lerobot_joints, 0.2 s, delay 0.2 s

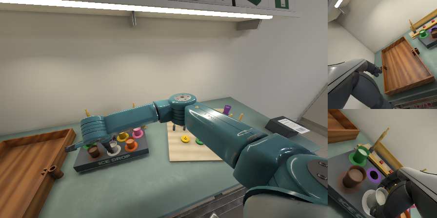R joints 96 18 -92 93 -133 93 -84, 583 -70 84, 0 -3 -100, 94 -35 1, 42, tips 14 17 125, 24 74 125, 6 74 126. L joints 36 87 20 126 92 -99 35, 388 391 315, 0 0 -100, -100 0 0, 96, tips 15 12 123, 21 -106 124, 4 -106 125. Torso joints 229. Base. Head -38 33. Camera 171 -55 503, 66 -52 -54, -62 -79 0
{"right_j1.pos": 95.5, "right_j2.pos": 17.5, "right_j3.pos": -91.5, "right_j4.pos": 93.2, "right_j5.pos": -132.7, "right_j6.pos": 92.9, "right_j7.pos": -84.0, "right_grip.pos": 44, "right_thumb_x.pos": 14.0, "right_thumb_y.pos": 16.9, "right_thumb_z.pos": 124.8, "right_index_x.pos": 23.7, "right_index_y.pos": 73.6, "right_index_z.pos": 125.3, "right_middle_x.pos": 6.2, "right_middle_y.pos": 74.2, "right_middle_z.pos": 125.8, "left_j1.pos": 36.3, "left_j2.pos": 86.8, "left_j3.pos": 20.2, "left_j4.pos": 126.2, "left_j5.pos": 92.4, "left_j6.pos": -98.6, "left_j7.pos": 35.4, "left_grip.pos": 100, "left_thumb_x.pos": 15.1, "left_thumb_y.pos": 12.0, "left_thumb_z.pos": 123.1, "left_index_x.pos": 21.2, "left_index_y.pos": -105.7, "left_index_z.pos": 124.2, "left_middle_x.pos": 4.1, "left_middle_y.pos": -106.2, "left_middle_z.pos": 125.3, "t1.pos": 229.3, "forward.pos": 0.0, "left.pos": 0.0, "turn_left.pos": 0.0, "pan.pos": -38.0, "tilt.pos": 33.0}

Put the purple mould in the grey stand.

{"right_j1.pos": 95.5, "right_j2.pos": 17.6, "right_j3.pos": -91.5, "right_j4.pos": 93.2, "right_j5.pos": -132.7, "right_j6.pos": 92.9, "right_j7.pos": -84.0, "right_grip.pos": 60, "right_thumb_x.pos": 14.8, "right_thumb_y.pos": 9.9, "right_thumb_z.pos": 123.7, "right_index_x.pos": 23.7, "right_index_y.pos": 82.1, "right_index_z.pos": 125.2, "right_middle_x.pos": 6.1, "right_middle_y.pos": 82.6, "right_middle_z.pos": 124.8, "left_j1.pos": 36.3, "left_j2.pos": 86.8, "left_j3.pos": 20.2, "left_j4.pos": 126.2, "left_j5.pos": 92.4, "left_j6.pos": -98.6, "left_j7.pos": 35.4, "left_grip.pos": 100, "left_thumb_x.pos": 15.1, "left_thumb_y.pos": 12.0, "left_thumb_z.pos": 123.1, "left_index_x.pos": 21.2, "left_index_y.pos": -105.7, "left_index_z.pos": 124.2, "left_middle_x.pos": 4.1, "left_middle_y.pos": -106.2, "left_middle_z.pos": 125.3, "t1.pos": 229.3, "forward.pos": 0.0, "left.pos": 0.0, "turn_left.pos": 0.0, "pan.pos": -38.0, "tilt.pos": 33.0}
